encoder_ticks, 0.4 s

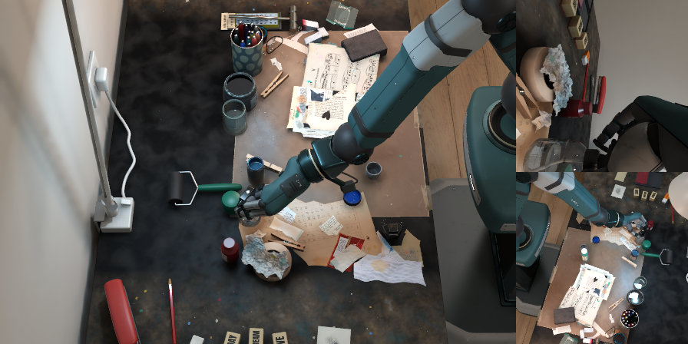R joints -18 21 131 -36 -50, 591 160 83, 67 -26 -69, 53 82 20, 22, tips 15 21 124, 15 73 126, 6 44 75. Torso joints 483. Camera 537 871 1384, 2 -51 -86, -100 -1 -2
1839,2288,3534,1635,1478,22,15,21,124,15,73,126,6,44,75,483

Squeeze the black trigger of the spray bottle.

1839,2288,3531,1648,1477,0,19,60,109,21,34,110,6,43,70,483
